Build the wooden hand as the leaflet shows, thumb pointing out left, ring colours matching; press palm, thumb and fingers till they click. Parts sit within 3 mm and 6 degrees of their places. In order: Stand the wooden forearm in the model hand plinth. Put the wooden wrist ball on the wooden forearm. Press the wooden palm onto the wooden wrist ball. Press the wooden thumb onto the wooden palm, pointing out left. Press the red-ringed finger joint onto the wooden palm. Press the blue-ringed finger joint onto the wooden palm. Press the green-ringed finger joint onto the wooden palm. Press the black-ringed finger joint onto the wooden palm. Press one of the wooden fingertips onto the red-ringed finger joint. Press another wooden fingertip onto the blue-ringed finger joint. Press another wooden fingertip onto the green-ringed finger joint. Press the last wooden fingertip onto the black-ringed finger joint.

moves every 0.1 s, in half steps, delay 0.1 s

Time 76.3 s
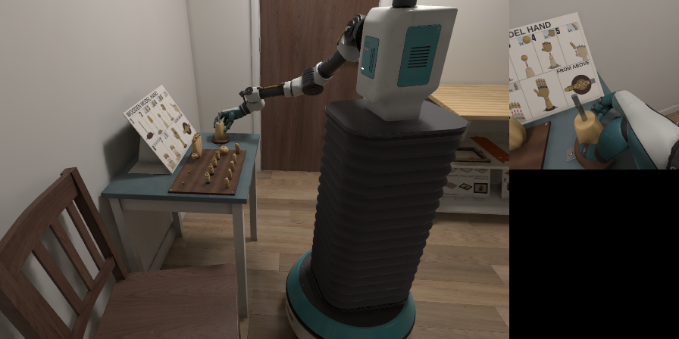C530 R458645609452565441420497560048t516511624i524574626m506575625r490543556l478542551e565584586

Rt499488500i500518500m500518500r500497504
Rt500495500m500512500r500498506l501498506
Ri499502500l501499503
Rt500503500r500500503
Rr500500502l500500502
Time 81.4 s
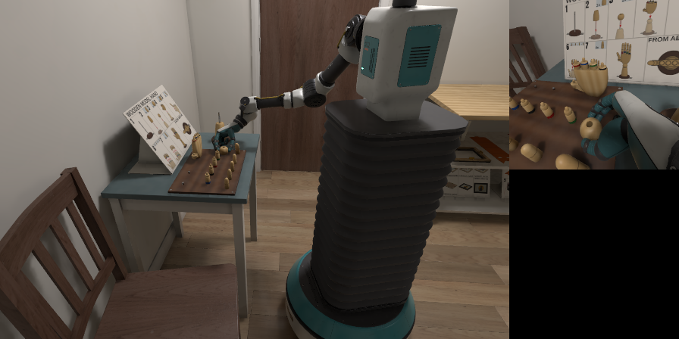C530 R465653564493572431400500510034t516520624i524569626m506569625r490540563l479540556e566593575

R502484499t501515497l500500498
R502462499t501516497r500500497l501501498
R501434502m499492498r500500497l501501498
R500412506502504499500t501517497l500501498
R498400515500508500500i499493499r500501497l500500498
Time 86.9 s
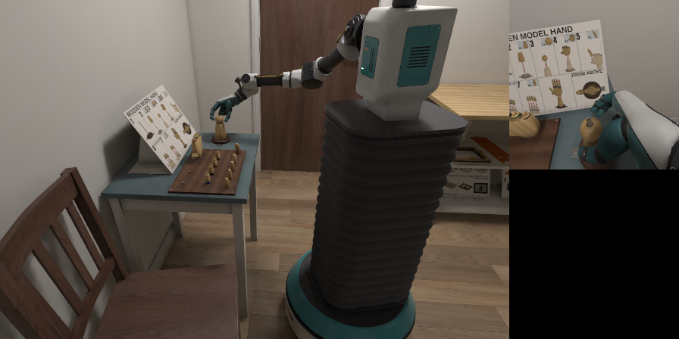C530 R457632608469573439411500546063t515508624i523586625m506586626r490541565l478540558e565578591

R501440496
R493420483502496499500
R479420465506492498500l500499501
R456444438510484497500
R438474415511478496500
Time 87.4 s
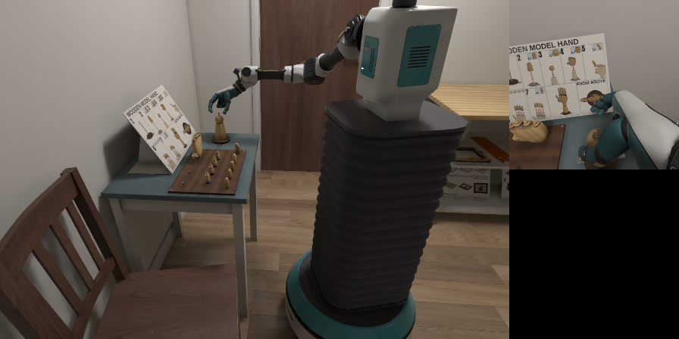C530 R455618604471575440410500543063t515508624i523586625m506586626r490541566l479539559e565575593

R433506399513474496500
R436520394513474496500
R447532395515474495500
R455538401513476496500
R468536416512480498500
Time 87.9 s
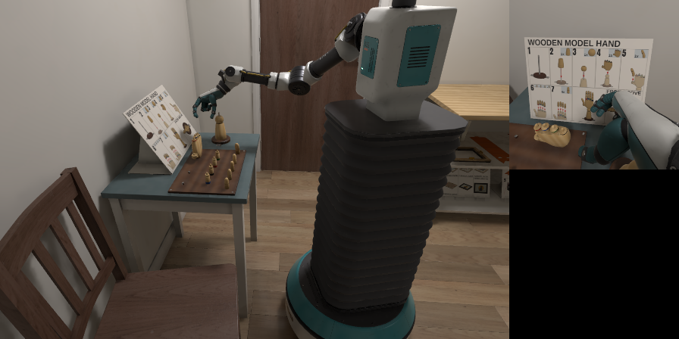C530 R441622581486582444403500524063t515508624i523586625m506586626r490541566l478539560e546581573

R476528436510484499500
R489514464
hold
hold
hold
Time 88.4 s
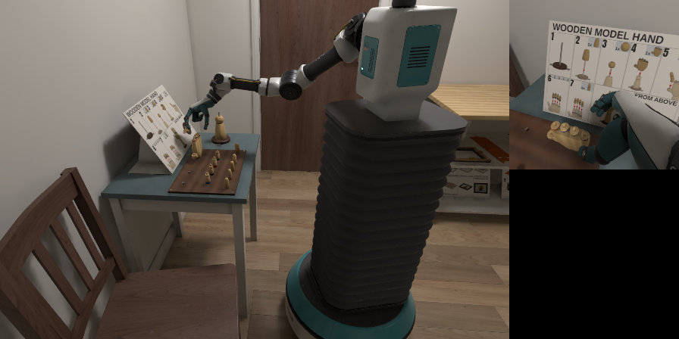C530 R436628570492585448401500514063t515508624i523586625m506586626r490541566l478539560e540582566

hold
hold
hold
R503496501
hold
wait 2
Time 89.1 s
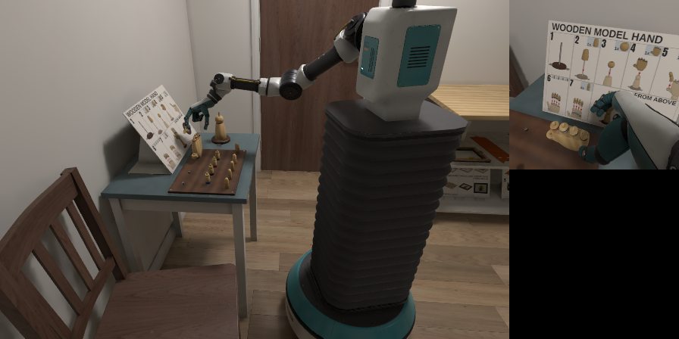C530 R436628571492585448401500515063t515508624i523586625m506586626r490541566l478539560e540581566

R504510486t500505500i500495500m500495500
R505528475
R504544465t500505500m500495500
R503546463t500504500i500495500m500495500
R504542465t500504500i500495500m500494500
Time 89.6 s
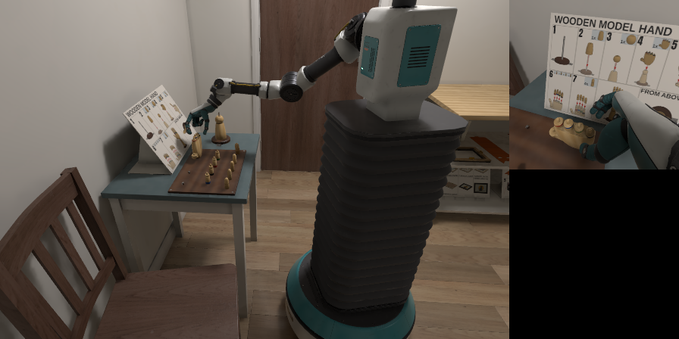C530 R436635566492585448401500515052t515513624i523581625m506580626r490541566l478539560e540584563

R504534472t500504500i500495500m500494500
R503520482500498500500t500504500i500495500m500494500
Rt500504500i500495500m500494500
Rt500504500i500495500m500494500
Rt500504500i500495500m500494500
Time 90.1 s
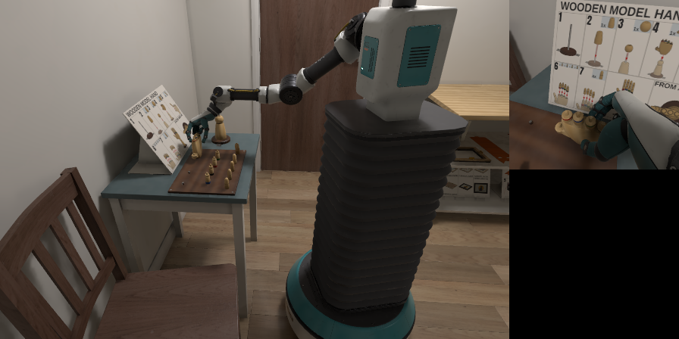C530 R437640562493585447401500514037t515519624i523572626m506570626r490541566l478539560e539584560

Rt500504500i500495500m500494500
Rt500504500i500495500m500494500
Rt500505500i500495500m500494500
Rt500505500i500495500m500494500
Rt500505500i500494500m500497500
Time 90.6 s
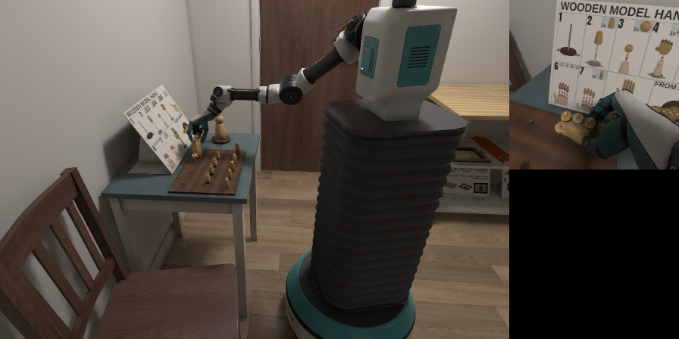C530 R437640562493585447401500514024t516524625i523565626m506563626r490541566l478539560e539585560

Rt499500500i500494500m500499499
Ri500494500
Rt500507499i500497499m500495498
Rt501519495i499494497m500491496r500500497l501501498
Rt503529491i498490496m499487495
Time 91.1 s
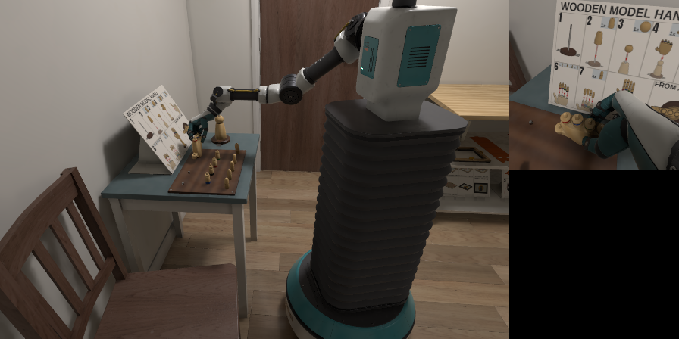C530 R437640562493585447401500514021t515525625i524560626m507561626r490541566l479539559e539585560

Rt503530489i498488495m499486494r500500497l501500497
Rt503529490i498487495m499485494r500500497l501500497
Rr500500497
R503480497r500500497l500500498
R503454497r500500497l500500498
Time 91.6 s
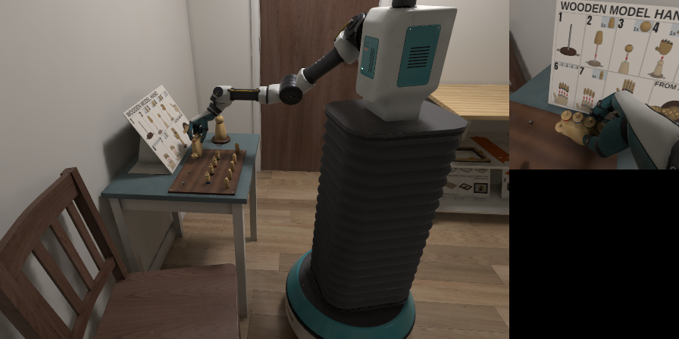C530 R437640562493585447401500514019t515527624i524561625m507561626r490540561l479539555e540585560

R507424502
R512400513r500501497l500501498
R520388523
R524382530500500500500
R531388541r500501498l500501498
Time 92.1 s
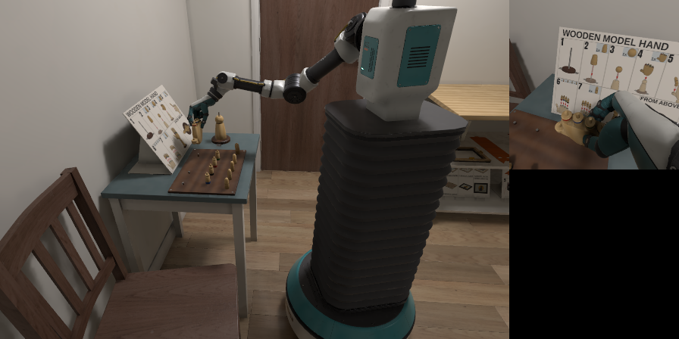C530 R439619566492585448401500514019t516527624i524561625m507561626r490541558l479540553e546585569

R536396554502500499500
R539414572
R541434586r500501499l500501500
R543456598
R544476602
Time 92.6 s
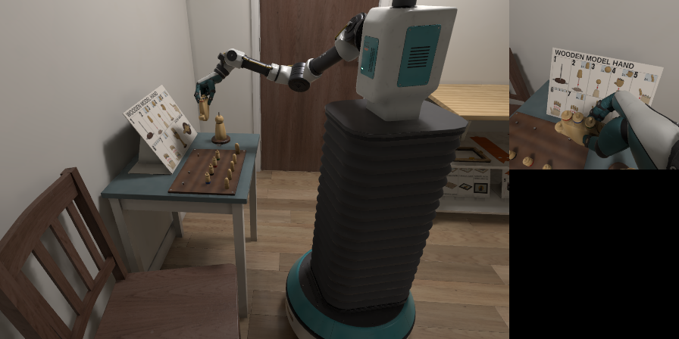C530 R448601584493586449401500514019t516527624i524561625m507561626r490542556l478542551e553575586

R542488602
R541496605
R537498593
R533498580502502499500
R522498552
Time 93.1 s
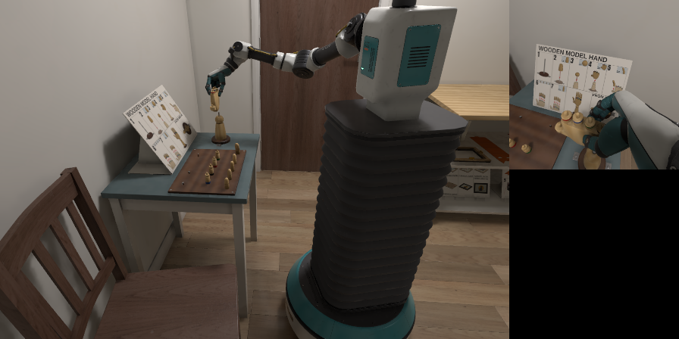C530 R456600607492585449401500514019t516527624i524561625m507561626r490543556l478542551e558565595

R514498525
R506496505
hold
hold
hold
hold
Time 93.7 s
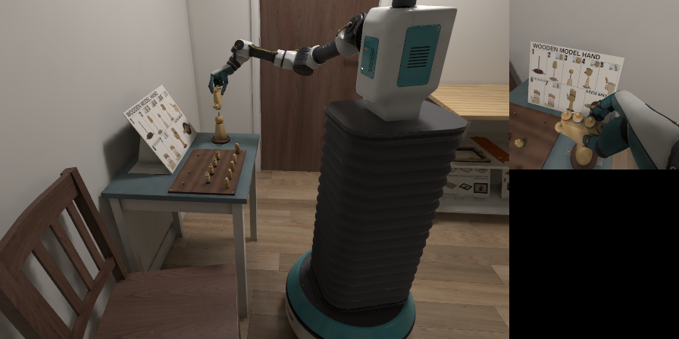C530 R458601611493586449401500515019t516527624i524561625m507561626r490543556l478542551e558564596

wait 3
R501506497497496499500
R499516498497494497500
R499520496
R501518496
R503516497
R506514498
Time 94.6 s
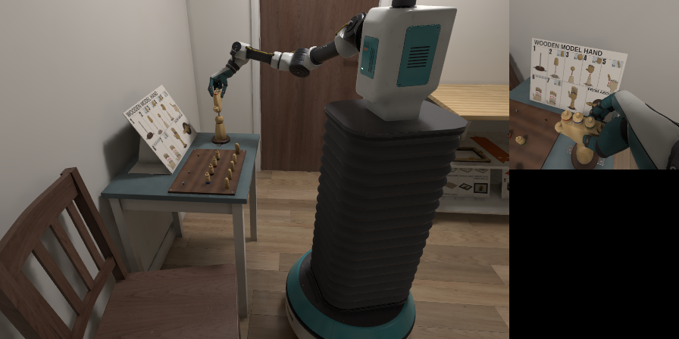C530 R457605610495585448401502512019t516527624i524561625m507561626r490543556l478542551e553565593

R504508499
hold
R503496497
hold
hold
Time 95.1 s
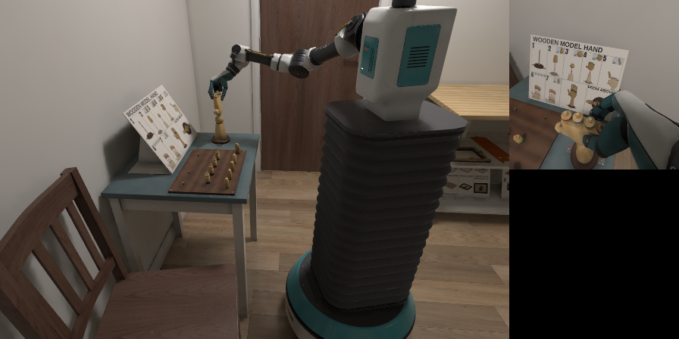C530 R457607611495585448401502512019t516527624i524561625m507561626r490543556l478542551e553566592

R503500497t504535485i497484493m498482491
R503506497t505537484i497483493
R503508497
R505508496i498482493
R505504496
R505504494
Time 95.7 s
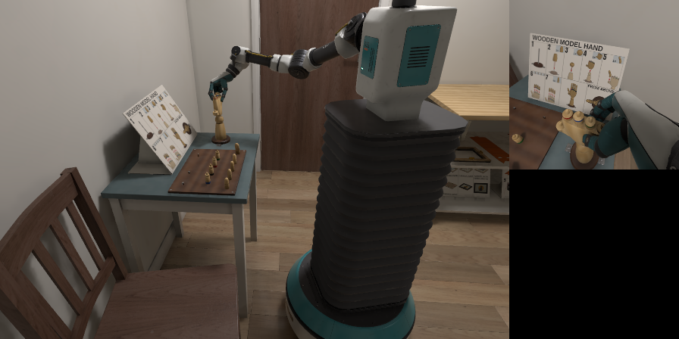C530 R457609611495585448401502512019t517527624i523561625m505561626r490543556l478542551e553566592

hold
hold
R503496495
R503492497500498500500t503537484
R502492499500492500500
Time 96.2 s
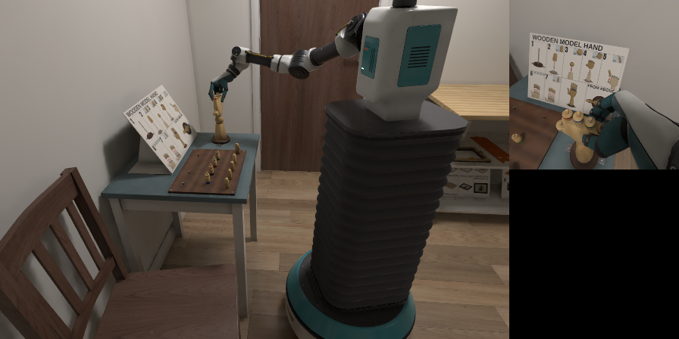C530 R457609611495585448401501512019t517527624i524561625m505561625r490543556l478542551e553566592

R501494497500486500500
R500498494500488500500
R502502493
R505504494
Rt502537484m500483492
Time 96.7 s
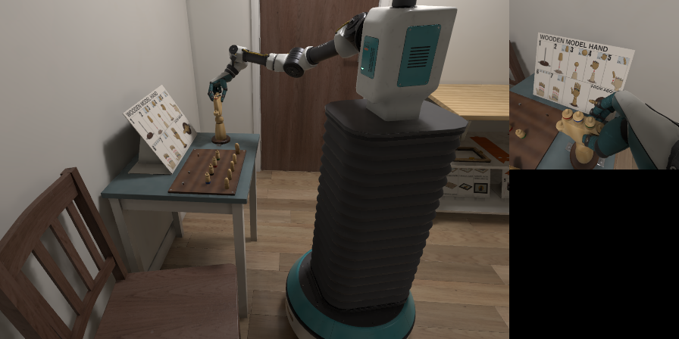C530 R457609611498585448400501505019t517527624i524561625m505561625r490543556l478542551e547564589

R505502494499500498500
hold
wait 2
R504508492
R503516491
R504522486
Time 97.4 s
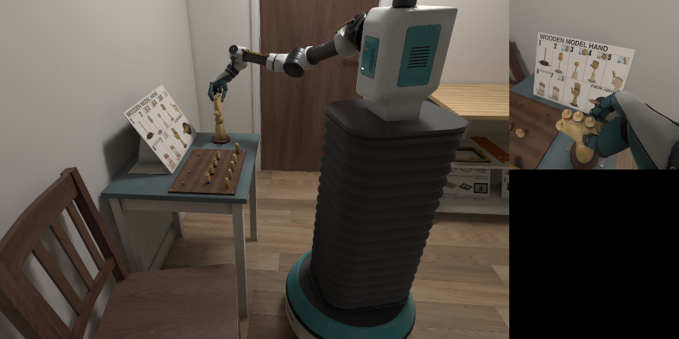C530 R457610611498585448400501505019t517527624i524561625m506561625r490543556l478542551e547564589

R504528486
Rm499481491
R502526487
R503512489
R502500493
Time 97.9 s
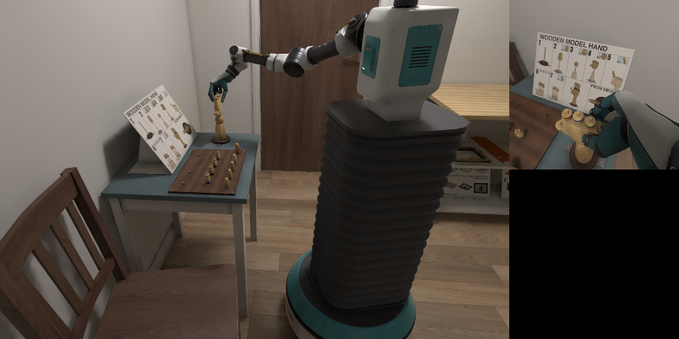C530 R457610611498585448400501506019t517527624i524561625m508561625r490543556l478542551e546564589

R503492495
R503486497
R503486497
R503486497
hold
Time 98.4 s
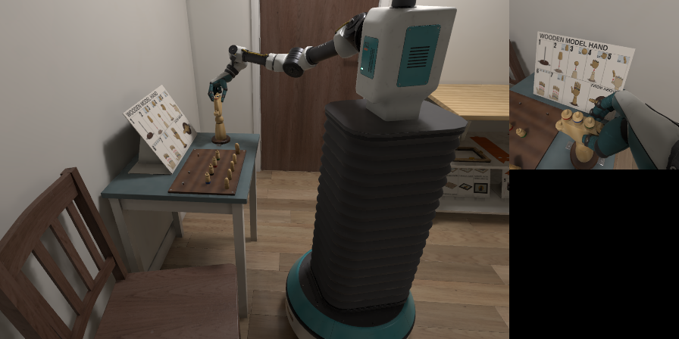C530 R457610611499585447400502505019t517527625i524560625m508560626r490543556l478542551e547564589

hold
Rt501520494i498491497m498491496
Rt501500500i500499500m500499500
Rt500498500i500502500m500502500
Rt500497500i500504500m501504500
Rt500493499i500511500m500513499r500499502l500499501
Rt499487499i500517500m500518499r500497503l501498505
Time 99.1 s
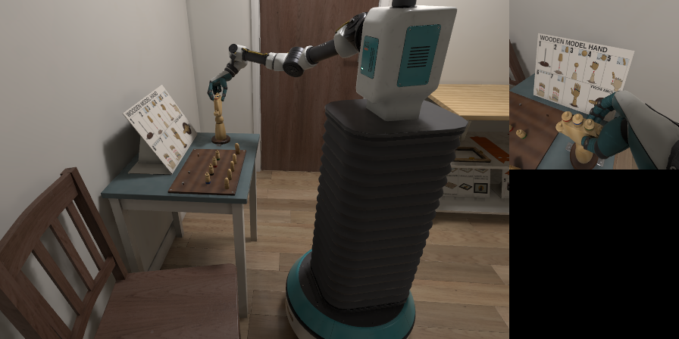C530 R457608611499585448400502505028t516522625i524565625m508565626r490542556l478542551e547563589

Rt499491500i500514500m499514500r500498506l500499503
Rt499496500i500508500m499507500r500499504l501499506
Rt499501500r500500503
Rr500500502l501499504
Rr500500502
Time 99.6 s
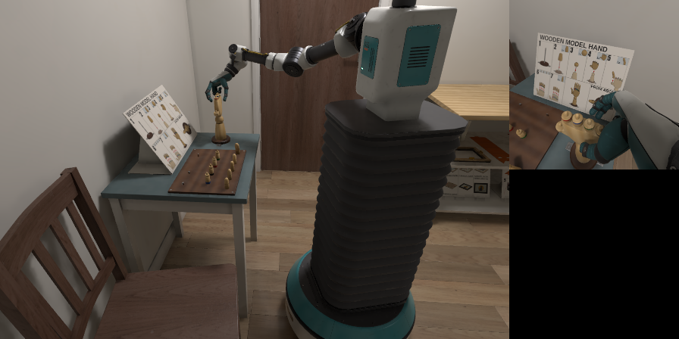C530 R457609611499585447400502505050t515514624i524579625m507579625r490540563l479539559e547563589

Rt500501500r500500502
R505482496r500500502
R505458496r500500502
R506432492504500501500
R511416480511500501500
R513426460519500500500
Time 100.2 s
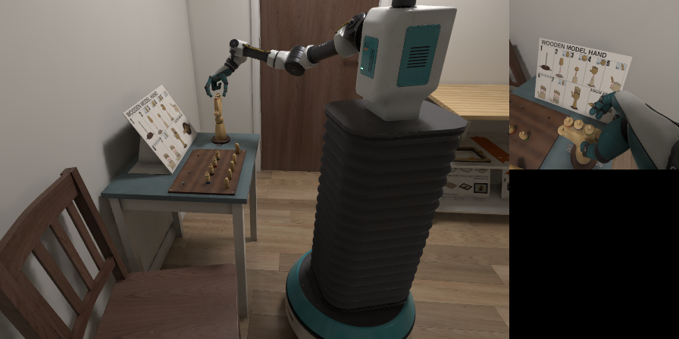C530 R457599610499587450400502505049t515515624i524579625m507579625r490540565l479539559e551563593

R518452442529500497500
R518482430535500498500
R519494421537500497500
R519500421537500499500
R519506421539500498500
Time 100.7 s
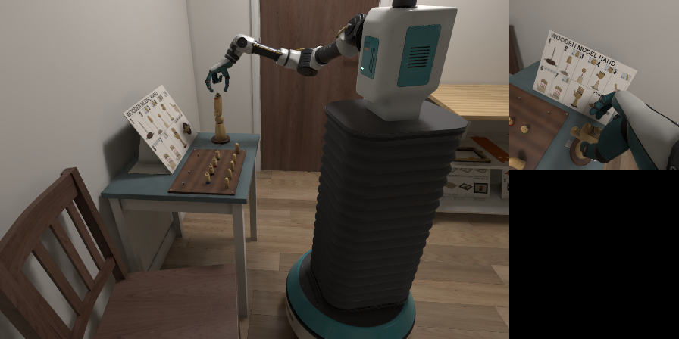C530 R461594596500597475400502506049t515515624i524579625m507579625r490540565l479539559e563567597

R521516425539500498500
R523528426539502496500
R526542429539502496500
R529558430541502496500
R530572434541500498500
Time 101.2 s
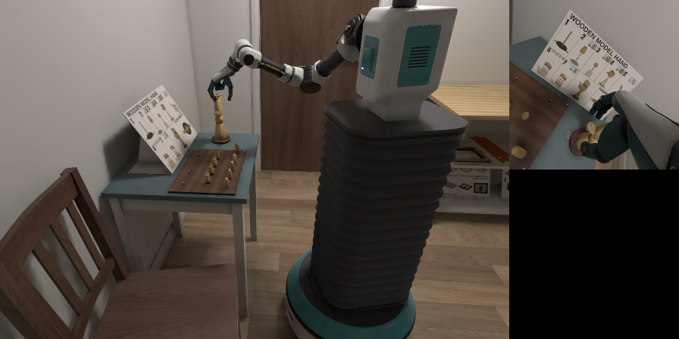C530 R466602580501600507400501508049t515515624i524579625m507579625r490540565l479539559e563587582

R533584437539500496500
R534594441539500496500
R533600444537500497500
R533600446537500497500
R533600446537502497500
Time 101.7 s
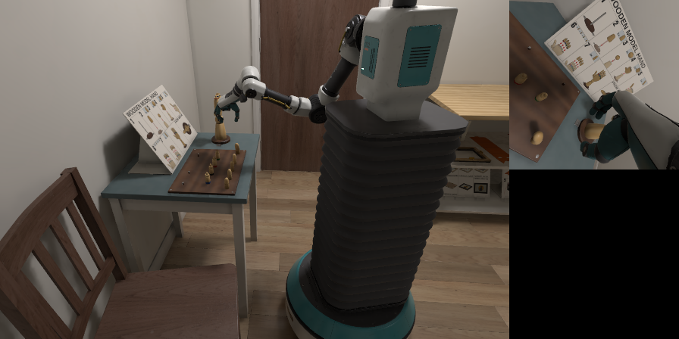C530 R474624568503593536400500509049t515515624i524579625m507579625r490540565l479539559e570607550

R531592451535502498500
R525574461529500497500
R517548474519500500500
R508522487
hold
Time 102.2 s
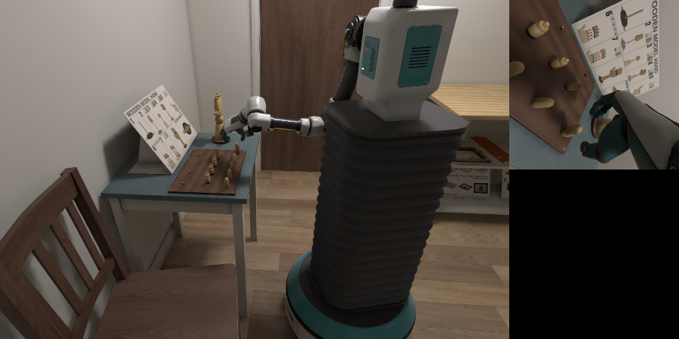C530 R479640560505584554400499509049t515515624i524579625m507579625r490540565l479539559e579611532

R502498499500500500500
hold
R500498500t500505500i500495500m500495500
R503512501
R504530507t500505500i500495500m500495500
R507546510502498499500t500504500i500495500m500495500
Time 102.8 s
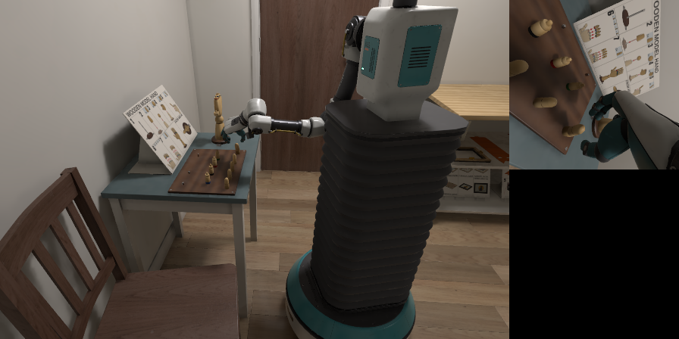C530 R479641561505584554400500509041t515519624i524574625m507575625r490540565l479539559e579611533

R508552512t500504500i500495500m500495500
R507550510t500504500i500495500m500495500
R507542510t500504500i500495500m500495500
R504524507t500504500i500495500m500495500
R503510501t500504500i500495500m500495500
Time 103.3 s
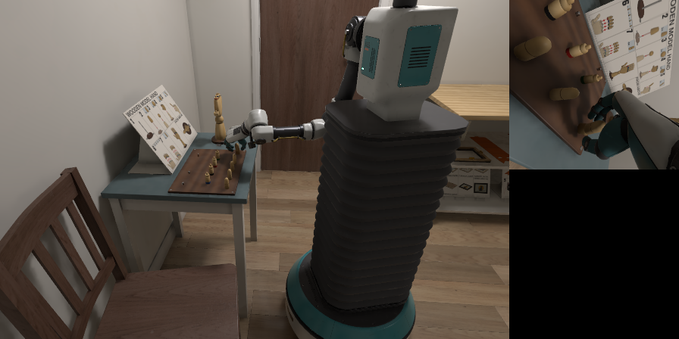C530 R481653563505584555400500509028t515524624i524567625m507567625r490540565l479539559e582612536

Rt500504500i500495500m500495500
Rt500504500i500495500m500495500
Rt500504500i500495500m500495500
Rt500505500i500494500m500495500
Rt499500500i500499500m500495500
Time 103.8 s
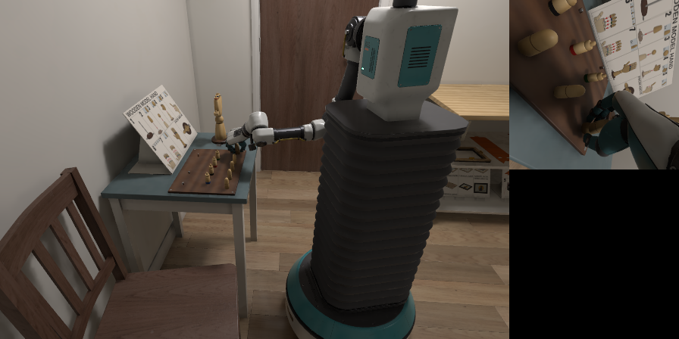C530 R481654564504584555400500508017t515529625i524560626m507560626r490540565l479539559e582612535

Rt500506499i499497499m500498499
Rt501512496i499495497m499496497r500501498l500500498
Rt501513496i499495498r500500497
Rl501500497
Rt501512497i498493498m500494498r500500497
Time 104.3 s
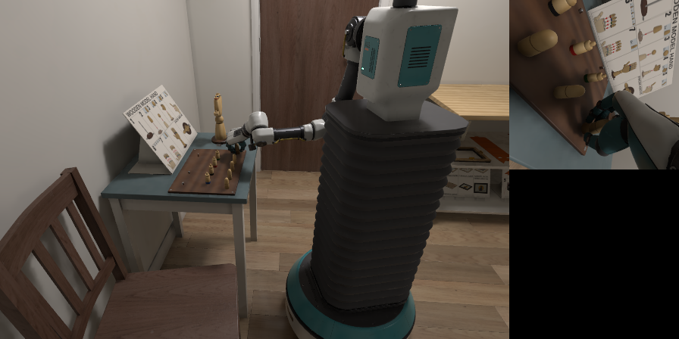C530 R481654564504584555400500509014t515531624i524560625m506559625r491540563l479539557e582612535

Rr500500497l501501498
Rl500500498
Ri499492498r499500497l500500498
Rt502513497l500500498
Rr500501497l500501498
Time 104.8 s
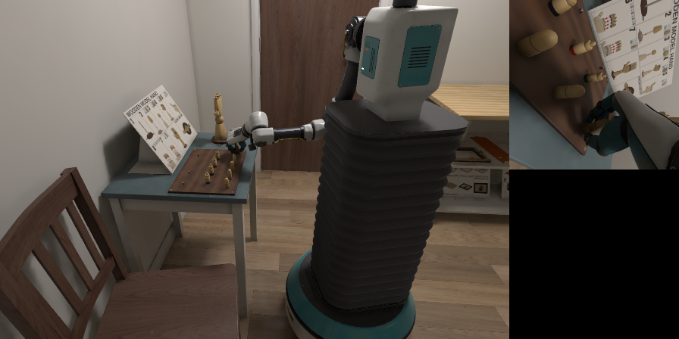C530 R481654564504584555400500508013t515530624i524559626m506559625r490540559l479540554e582612535

R500498500t502514496m500494497r500501498l500501498
Rr500501498l500501498
Ri498492497r500501499
Rt502515495m499493497l500501499
Rt502516495r500501499
Ri498492497r499501499
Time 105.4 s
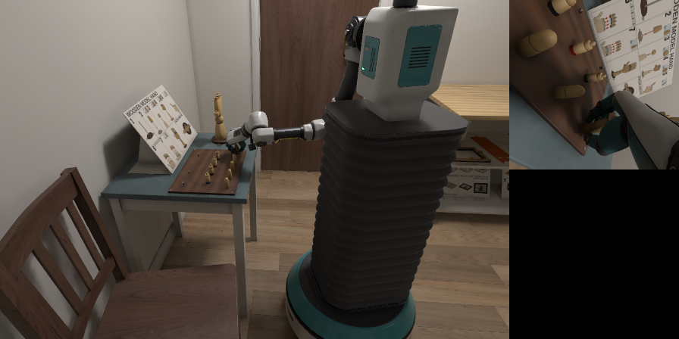C530 R480654564504584554400500509013t515531624i524559626m506558625r490542557l478542551e582612536

R500486500r499501499
R500460500
R496430501
R489406505500500500500
R480394508
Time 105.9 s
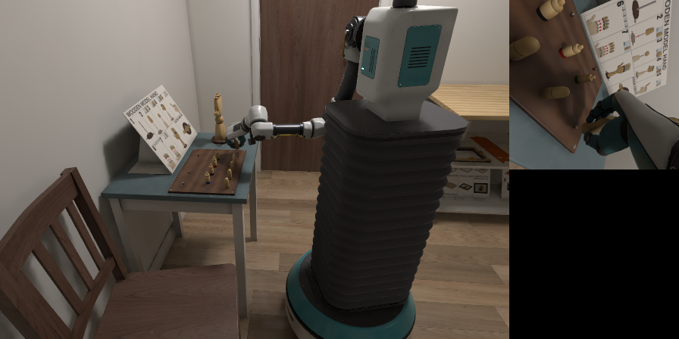C530 R480643564504584555400500508013t515531624i524559626m506558625r490542556l478542551e580611536

R467386516
R458388521500502500500
R452388527
R451394536
R448406548497502499500
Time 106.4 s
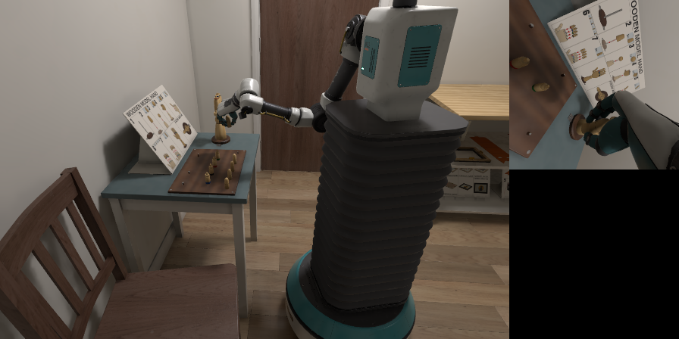C530 R470618570505584554400500509013t515531624i524559626m506558625r490542556l478542551e564606542

R444422561
R440442577
R443462580500502500500
R457482570
R472490551499502503500
